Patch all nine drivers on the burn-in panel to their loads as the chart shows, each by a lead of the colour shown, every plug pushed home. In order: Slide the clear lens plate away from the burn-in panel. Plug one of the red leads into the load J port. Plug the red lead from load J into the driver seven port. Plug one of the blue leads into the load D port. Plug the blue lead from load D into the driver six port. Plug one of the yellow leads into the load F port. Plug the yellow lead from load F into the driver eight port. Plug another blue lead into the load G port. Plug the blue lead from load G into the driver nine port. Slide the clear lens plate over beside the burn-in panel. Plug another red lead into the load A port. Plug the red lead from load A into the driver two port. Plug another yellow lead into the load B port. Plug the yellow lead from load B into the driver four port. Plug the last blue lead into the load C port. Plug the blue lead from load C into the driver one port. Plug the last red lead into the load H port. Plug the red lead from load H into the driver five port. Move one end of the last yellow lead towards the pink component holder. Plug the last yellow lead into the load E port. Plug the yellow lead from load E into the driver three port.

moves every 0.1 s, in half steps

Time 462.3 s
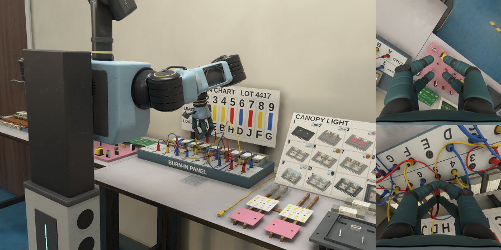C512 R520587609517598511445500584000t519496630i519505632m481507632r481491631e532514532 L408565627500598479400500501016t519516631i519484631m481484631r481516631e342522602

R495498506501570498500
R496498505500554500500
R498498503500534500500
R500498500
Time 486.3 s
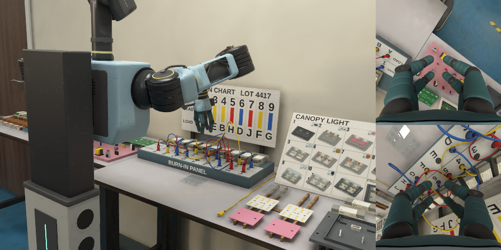C512 R520578598516598508471497596022t519481631i519519631m481519631r481482631e540506520 L408565627500598479400500501016t519516631i519484631m481484631r481516631e342522602

R513516326482470521500e568508369
R513518326482470521500
R511518325482470521500
R511520325480470520500
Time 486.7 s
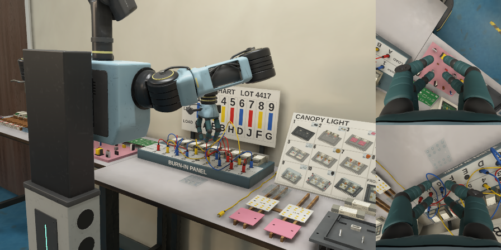C512 R522581568503600501454500589022t519481631i519519631m481519631r481481631e550508498 L408565627500598479400500501016t519516631i519484631m481484631r481516631e342522602

R513520326480470520500
R513522326480470520500
R511520328480470520500
R511520328482470521500
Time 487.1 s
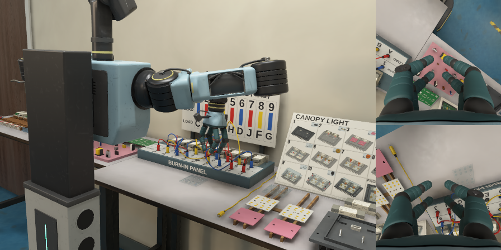C512 R524583544494600493442502581022t519481631i519519631m481519631r481481631e553516473 L408565627500598479400500501016t519516631i519484631m481484631r481516631e342522602

R511520328480470520500
R510520329482468521500
R510520329481468519500
R510526339481470519500
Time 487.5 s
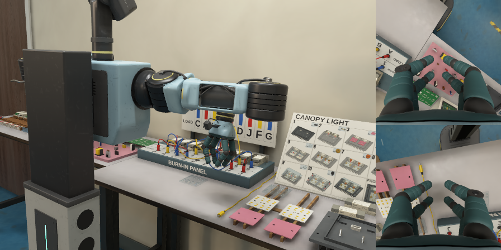C512 R526586517485597483429501570022t519481631i519519631m481519631r481481631e544528448 L408565627500598479400500501016t519516631i519484631m481484631r481516631e342522602

R510536357484474515500
R507554389486480512500e433520429
R503574428490488507500e465494463
R501590461e498480496
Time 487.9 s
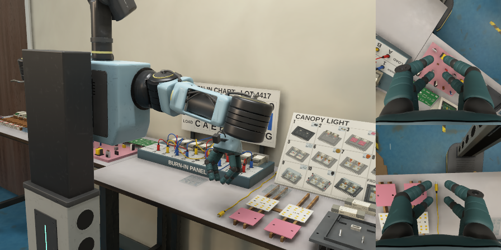C512 R527594494479594474420499560022t519481631i519519631m481519631r481481631e532533433 L408565627500598479400500501016t519516631i519484631m481484631r481516631e342522602

R500600483494496501500e521480515
R500594493e527490524
R499578494e526494526
R498552496501500498500e517494517
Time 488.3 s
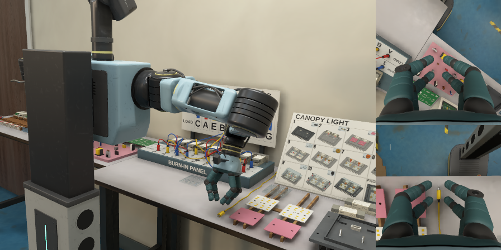C512 R527609492479593471419500558022t519481631i519519631m481519631r481481631e536531437 L409565627500598479400500501016t519516631i519484631m481484631r481516631e342522602

hold
hold
R500502500
hold
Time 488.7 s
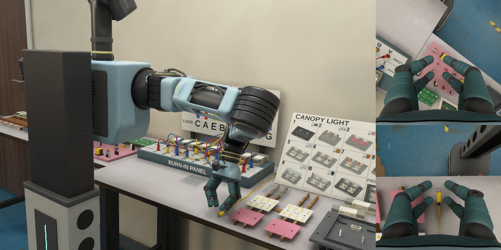C512 R527613492479594472419500559022t519481631i519519631m481519631r481481631e537530438 L408565627500598479400500501016t519516631i519484631m481484631r481516631e342522602

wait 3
R498500499
hold
R497500500
hold
R498500499
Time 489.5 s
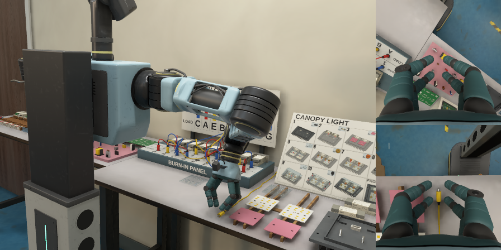C512 R527613493479594472419500559022t519481631i519519631m481519631r481481631e537530438 L408565627500598479400500501016t519516631i519484631m481484631r481516631e342522602

hold
hold
R498508499
R500518500
R500526500
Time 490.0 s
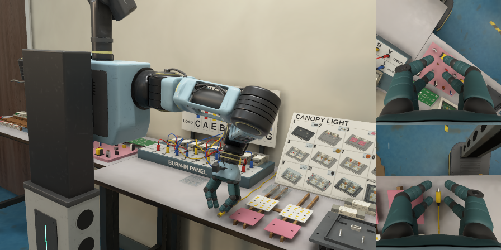C512 R527614493479594472419500559022t519481631i519519631m481519631r481481631e537530439 L408565627500598479400500501016t519516631i519484631m481484631r481516631e342522602

R501530498
R500528497
R498522499t500505500i500495500m500496500r500505500
R498514499
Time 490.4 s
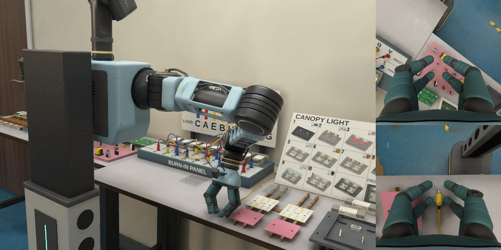C512 R527618493479594471419500559018t519483631i519517631m481518631r481482631e539530441 L408565627500598479400500501016t519516631i519484631m481484631r481516631e342522602

Rt500505500i500495500m500496500
Rt500505500i500495500m500496500r500505500
Rt500505500i500495500m500496500
Rt500505500i500495500m500496500
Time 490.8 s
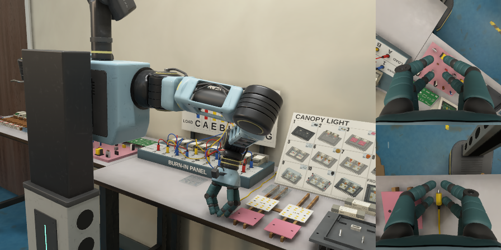C512 R527618493480594472419501559006t519489631i519511631m481514631r481482631e539530441 L408565627500598479400500501016t519516631i519484631m481484631r481516631e342522602

Rt500505500i500495500m500495500r500501500
Rt500505500i500495500
Rt500504500i500495500m500495500
Rt500503500m500495500r500501500
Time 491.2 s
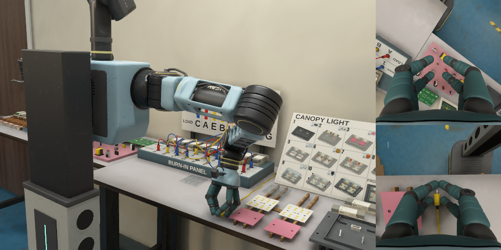C512 R527618493480594472419501559000t519494632i519507632m481510631r481481631e539530441 L408565627500598479400500501016t519516631i519484631m481484631r481516631e342522602

Rr500501500
R501504498m500495500r500501500
R501498498m500495500
R501488498t500505498i500493497m500496498r500505498
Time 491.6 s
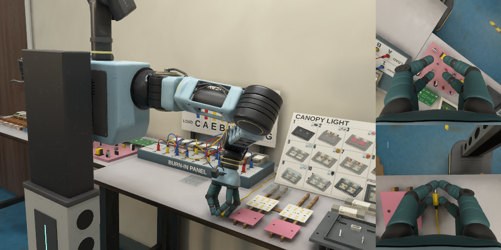C512 R527618493480594472419500559000t519494632i519507632m481507631r481481631e539530441 L408565627500598479400500501016t519516631i519484631m481484631r481516631e342522602

R501478498i500492497r500506499
R500468497t500505498m500497498r500506499
R497464498i500492497r500505499
R498472499
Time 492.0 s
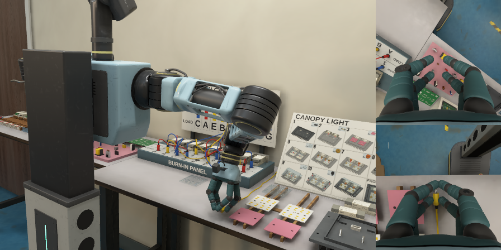C512 R527613493480594472419500559000t519495632i519507632m481507631r481483631e538530439 L408565627500598479400500501016t519516631i519484631m481484631r481516631e342522602

R498484499i500493497
Rt500504498
hold
hold
Ri500494497
Rt500503498
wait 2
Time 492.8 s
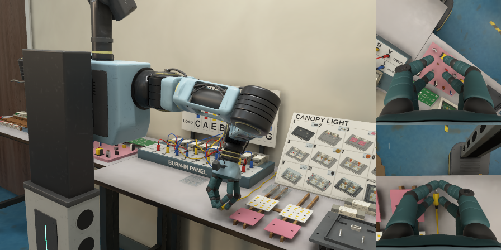C512 R527612493479594472419500559000t519494631i519506632m481507631r481483631e537530438 L408565627500598479400500501016t519516631i519484631m481484631r481516631e342522602

R484494505499508504500i500495497
R463486513497516510500
R432474525494532518500
R407466536493544527500
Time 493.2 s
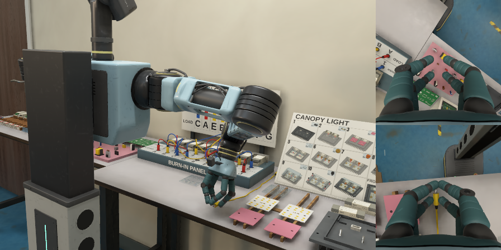C512 R521610495471592473426496567000t519494631i519507631m481507631r481483631e538530439 L408565627500598479400500501016t519516631i519484631m481484631r481516631e342522602

R389460543492552531500t500503499
R382460547491554533500t500502499i500495498
R380466556492550531500
R380476563494546528500
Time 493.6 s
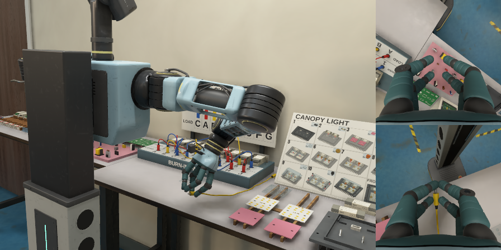C512 R502604504450584480448490585000t519494631i519507631m481507631r481483631e541530444 L408565627500598479400500501016t519516631i519484631m481484631r481516631e342522602

R381486572495538524500
R382494575496534522500i500496498
R382500580496530519500e550510615
R382502580496530519500e541516624
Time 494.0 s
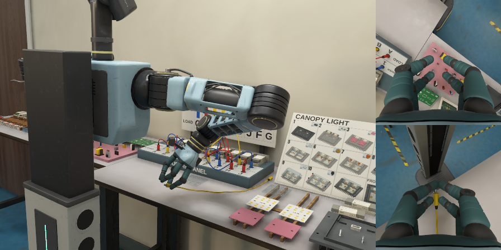C512 R486603514440579486463488592000t519494631i519507631m481507631r481483631e549531458 L408565627500598479400500501016t519516631i519484631m481484631r481516631e342522602

R382502580497530518500e531520631
R382504580499530519500e519526630
R382504580499530519500e508530632
R382504580499530519500e496536631
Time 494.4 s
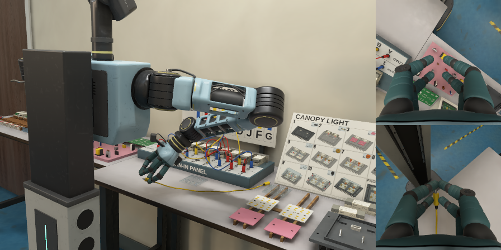C512 R467604528432573494479488597000t519494631i519507631m481507631r481483631e553534480 L408565627500598479400500501016t519516631i519484631m481484631r481516631e342522602

R384504581499530519500e486536628
R386504583498532520500
R389510585498538523500
R392518587496544526500
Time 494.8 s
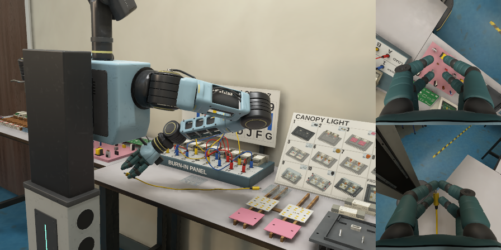C512 R447605543424564506499490599000t519494631i519507631m481507631r481483631e550541500 L408565627500598479400500501016t519516631i519484631m481484631r481516631e342522602

R394522588496550529500
R397524588495552531500i500496498
R403526583495550531500
R413528575494548528500
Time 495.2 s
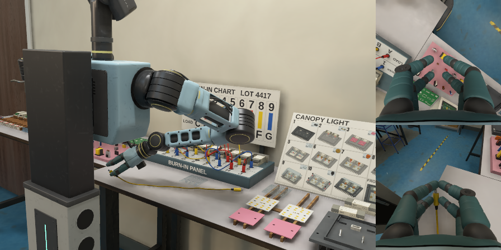C512 R431609558418553524526496596000t519494631i519507631m481507631r481483631e541555510 L408565627500598479400500501016t519516631i519484631m481484631r481516631e342522602

R436534557496538522500t500502498
R460538538499526514500
R481538519t500501499
R493530507502508504500
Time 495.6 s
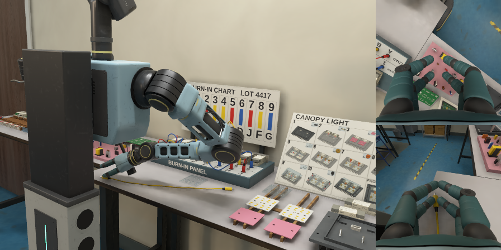C512 R424614564418547534539500592000t519494630i519507631m481505630r481486630e533570507 L408565627500598479400500501016t519516631i519484631m481484631r481516631e342522602

R497520500t500497500i500502499m500502500r500500499
Rt500489501i500510501m500510502r500497501
Rt500485501i500516501m500514502r500495501
Rm500512501r500496501
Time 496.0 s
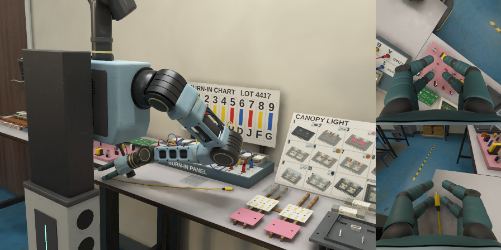C512 R423617565419546536540500592020t519481631i519517631m481514631r481483631e531572506 L408565627500598479400500501016t519516631i519484631m481484631r481516631e342522602

Rt500495500i500507500
R501496498m500503500
R502480497t500501500
R501460498i500499500
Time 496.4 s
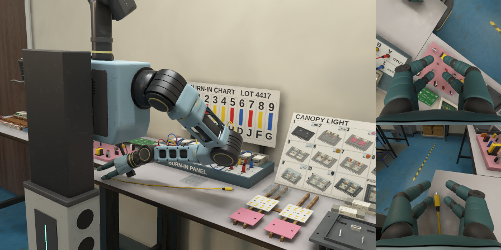C512 R424615565419546536540500592026t519479631i519521631m481519631r481481631e531572506 L408565627500598479400500501016t519516631i519484631m481484631r481516631e342522602

R501446498t500501500
R500442497
R500456497t500501500i500499500
hold
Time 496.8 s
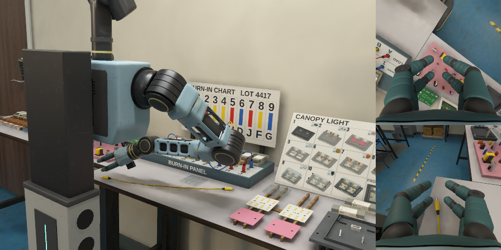C512 R424607565419546536540500591024t519480631i519520631m481519631r481481631e533571505 L408565627500598479400500501016t519516631i519484631m481484631r481516631e342522602

Rt500501500i500499500
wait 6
R501498496
hold
hold
hold
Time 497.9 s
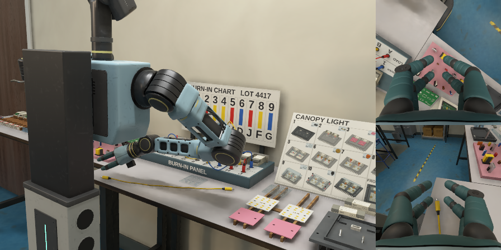C512 R424607565419546536540500591022t519481631i519519631m481519631r481481631e533571505 L408565627500598479400500501016t519516631i519484631m481484631r481516631e342522602

R501480498t500501500i500499500m500499500r500501500
R501456498t500504499i500494498m500494498r500505498
R501418498t500503500i500497500m500497500r500503500e512480514
R500388497t500503499i500495499m500495499r500505499e515470523
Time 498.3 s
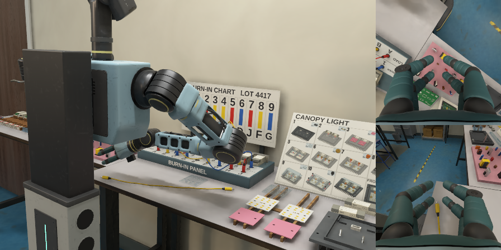C512 R424599565419546536540500591016t519484631i519516630m481515630r481484630e534570505 L408565627500598479400500501016t519516631i519484631m481484631r481516631e342522602

R500366497t500500501i500500501m500500501r500500501
R504358495501498498500t500503499i500496499m500496499r500503499 L504498495
R524372490499496494500t500500501i500501501m500502501r500499501 L522502484496498499500
R550392482500492490500 L544506467490496497500t500502500i500498500m500497500r500503500
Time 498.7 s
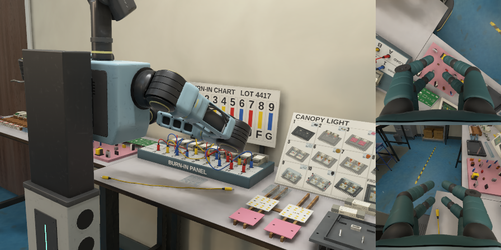C512 R426578564419548535540499592013t519485631i519514631m481514631r481485630e537563510 L410565626500598478400500500016t519516631i519484631m481484631r481516631e342522602

R591428470499486482500 L579512446481494496500
R624454462500478476500t500499500 L605516428474490496500t500502500i500498500
R647474454500474470500 L624520414469490495500
R657482451498472469500 L633520409465488494500e586478552
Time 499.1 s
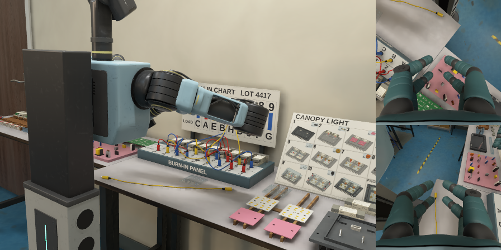C512 R445571559424558527530495595016t519484631i519516631m481516631r481484631e548548502 L426568615503594465400502496020t519519631i519482631m481481631r481519631e350519608

R660486450499472467500 L635522406463488493500e592480550
R660486450499472467500 L635522406463486493500e598488546
R661486449497472466500 L637524407464486491500e601496541
R661488449497472466500 L637524407464486491500e607506536
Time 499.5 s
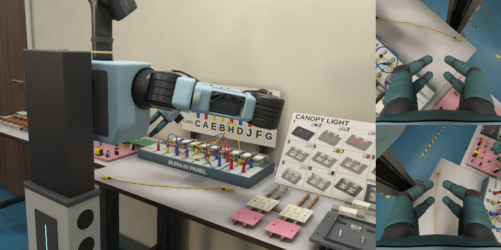C512 R471569551432572517515491599016t519484631i519516631m481516631r481484631e553537483 L448572600508585448401503489021t519519631i519482631m481481631r481519631e366516616

R662488450497472466500 L636524408464486491500e609514530
R662490450496472468500 L636524408464486491500
R662490450496472465500 L636524408465486490500
R664490448496472465500 L636526408465486490500
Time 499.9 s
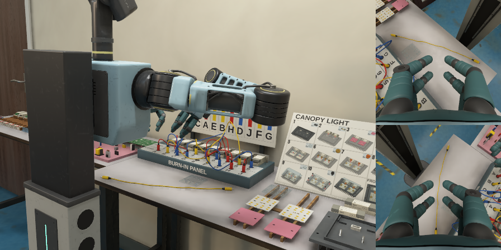C512 R497568543445583507498491600016t519484631i519516631m481516631r481484631e552531468 L469575586514573433402503482021t519519631i519482631m481481631r481519631e384519620

R664490448496472465500 L636526408464486491500e613552501
R664490448496474465500 L634526407464486491500e610570491
R664492448496474465500 L634526407466486493500e609586480
R664492448496474465500 L634528407466484493500e605602468
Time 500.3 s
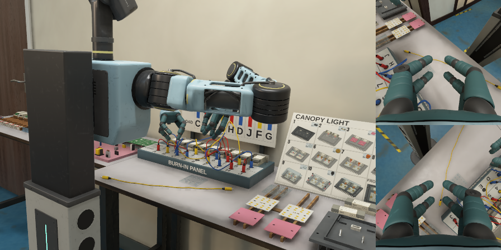C512 R523566535460592499483493598016t519484631i519516631m481516631r481484631e550528460 L491579571521559422403502475021t519519631i519482631m481481631r481519631e403529620

R660492450496474465500 L632528410464484491500e600610454
R651492452497474466500 L629532414465480490500e590608444
R623494461498480472500 L615542423468468486500e560598447
R588496470498486479500 L601554435469454485500
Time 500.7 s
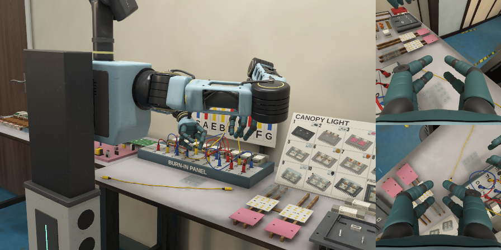C512 R544565528474597495470497595016t519484631i519516631m481516631r481484631e548527456 L510584559529545415406500467021t519519631i519482631m481481631r481519631e418545612

R550496482498492486500 L584566450471440482500
L571576460474430481500
L563582464477424481500
R501500498 L558584468480424483500
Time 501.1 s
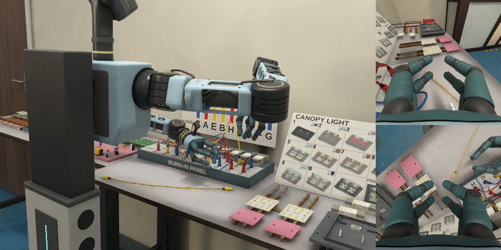C512 R551565526480598493467500594016t519484631i519516631m481516631r481484631e548526456 L525596551564526427425501434021t519519631i519482631m481481631r481519631e417561605

L551586470487428488500
L543584475494436495500
L531572481500448500500
L519556487503462502500
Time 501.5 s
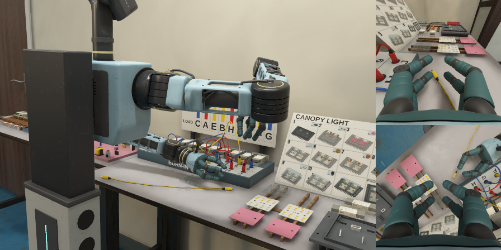C512 R551565526480598493467500594016t519484631i519516631m481516631r481484631e548526456 L532608547584522451450499414021t519519631i519482631m481481631r481519631e415574594

L507536493503476502500
hold
hold
hold
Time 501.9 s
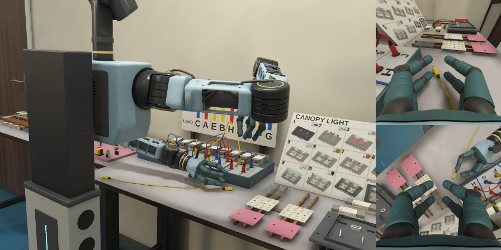C512 R551565526480598493467500594016t519484631i519516631m481516631r481484631e548526456 L533612547588523457456500410021t519519631i519482631m481481631r481519631e415577591

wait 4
R494498501 L496498502
hold
hold
hold
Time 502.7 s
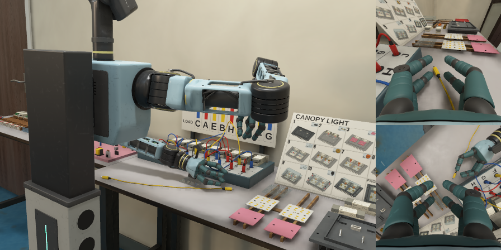C512 R551565526480598493467500594016t519484631i519516631m481516631r481484631e548526456 L533612547588523458456500410021t519519631i519482631m481481631r481519631e415577592

hold
L502506497
L505516494
L509526491
L509532491
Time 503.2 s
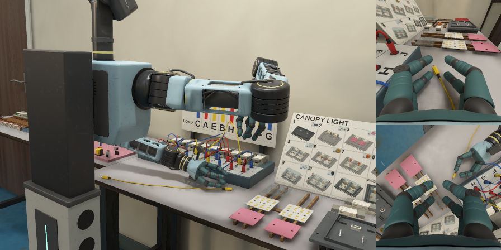C512 R551565526481598493467500594016t519484631i519516631m481516631r481484631e548526456 L534614546588523458456500410021t519519631i519482631m481481631r481519631e415578589

L505530494
L501522496t500495500i500505500m500505500r500496500
L498512499
Lt500495500i500505500r500496500
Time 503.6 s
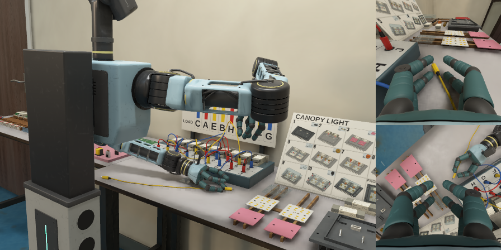C512 R551565526481598493467500594016t519484631i519516631m481516631r481484631e548526456 L535617546588522457456500410014t519515631i519485631m481482631r481518631e415581584

Lt500495500i500505500m500506500r500495500
Lt500495500i500505500r500494500
Lt500495500i500505500m500507499
Lt500495500i500505500m500508499r500493499
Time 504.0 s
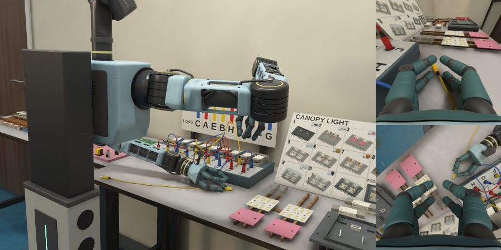C512 R550565526481598493467500594016t519484631i519516631m481516631r481484631e548526456 L535617546588522458456500410003t519509631i519490631m481483632r481517632e415581584

Lt500495500i500505500m500509499r500492499
Lt500495500i500505500r500492499
Lt500495500i500505500m500509499r500492499
Lt500494499i500507499m500510498r500492498
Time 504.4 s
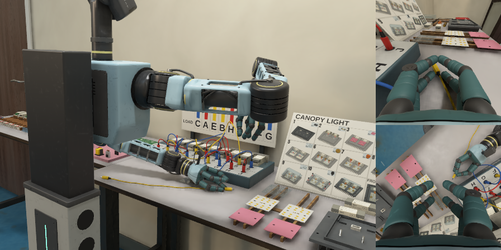C512 R551565526481598493467500594016t519484631i519516631m481516631r481484631e548526456 L535617546588522458457500410000t519506632i519493632m481486633r481514632e415581584

L501498498m500510498r500491499
L502488497t500496498i500505497m500507497r500495498
L502476497t500498498i500505497
L502468497t500490496i500515493m500514494r500489495
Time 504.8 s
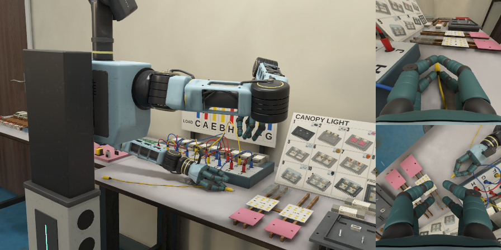C512 R551565526480598493467500594016t519484631i519516631m481516631r481484631e548526456 L536616545588523458457500410000t519505632i519492632m481490632r481510632e416580586

L498472499498500499500t500489495i500516493m500515494r500487494
Lt500488495i500517492m500516493r500486494
Li500518491m500516492r500485493
Lt500488494i500520490m500517491r500484492
